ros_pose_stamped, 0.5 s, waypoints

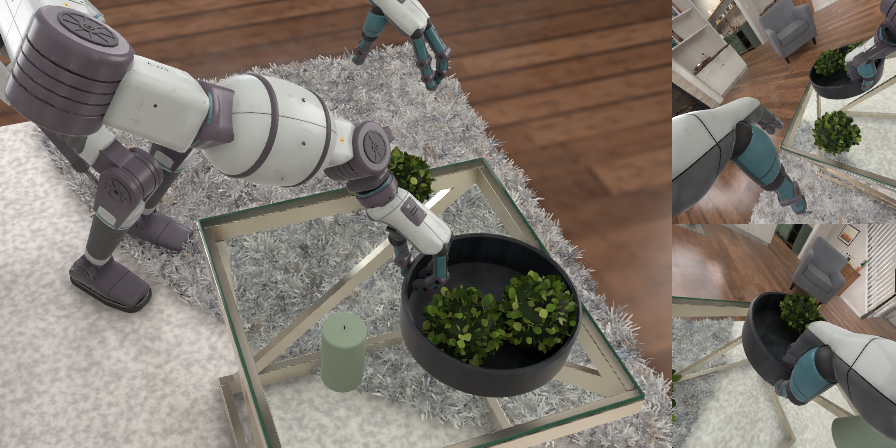R 826 -215 637, 0 0 -100, 100 -9 0, 7, tips 22 43 153, 30 70 155, 5 72 154. L 651 76 795, 0 0 -100, -100 0 0, 119, tips 22 14 152, 30 -130 154, 6 -130 154. Camera 1083 -1089 1692, -29 63 -72, 90 44 2
right_pose: {position: {x: 0.8263, y: -0.2153, z: 0.6372}, orientation: {x: -0.737, y: -0.676, z: 0.002, w: 0.002}}
right_gripper: {position: 0.0074}
right_thumb: {thumb_x: 0.0219, thumb_y: 0.0433, thumb_z: 0.1526}
right_index: {index_x: 0.0299, index_y: 0.0703, index_z: 0.1545}
right_middle: {middle_x: 0.0055, middle_y: 0.0717, middle_z: 0.1543}
left_pose: {position: {x: 0.6512, y: 0.0763, z: 0.7948}, orientation: {x: 0.707, y: -0.707, z: 0.000, w: 0.000}}
left_gripper: {position: 0.1190}
left_thumb: {thumb_x: 0.0215, thumb_y: 0.0136, thumb_z: 0.1519}
left_index: {index_x: 0.0299, index_y: -0.1297, index_z: 0.1536}
left_middle: {middle_x: 0.0058, middle_y: -0.1302, middle_z: 0.1545}

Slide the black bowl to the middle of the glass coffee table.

right_pose: {position: {x: 0.8160, y: -0.2162, z: 0.6384}, orientation: {x: -0.736, y: -0.677, z: 0.002, w: 0.000}}
right_gripper: {position: 0.0000}
right_thumb: {thumb_x: 0.0230, thumb_y: 0.0552, thumb_z: 0.1491}
right_index: {index_x: 0.0297, index_y: 0.0613, index_z: 0.1517}
right_middle: {middle_x: 0.0061, middle_y: 0.0666, middle_z: 0.1524}
left_pose: {position: {x: 0.6506, y: 0.0766, z: 0.7955}, orientation: {x: 0.707, y: -0.707, z: 0.000, w: 0.000}}
